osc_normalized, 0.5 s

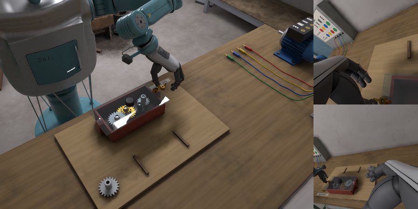R 436 -205 294, -12 82 -56, 98 0 -21, 96, tips 15 -12 123, 21 106 124, 4 106 125. L 603 239 91, 0 0 -100, -65 -76 0, 35, tips 12 -21 124, 24 -71 125, 6 -71 125. Camera 1074 -132 655, -55 39 -74, 56 83 3

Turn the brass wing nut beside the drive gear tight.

[0.000, 0.000, 0.000, 0.000, 0.000, 0.000, -1.00, 0.000, 0.000, 0.000, 0.000, 0.000, 0.000, 0.000, 0.000, 0.000, 0.069, 0.010, -0.001, 0.000, 0.000, 0.000, 0.37, 0.024, -0.012, 0.000, 0.000, 0.000, 0.000, 0.000, 0.000, 0.000]
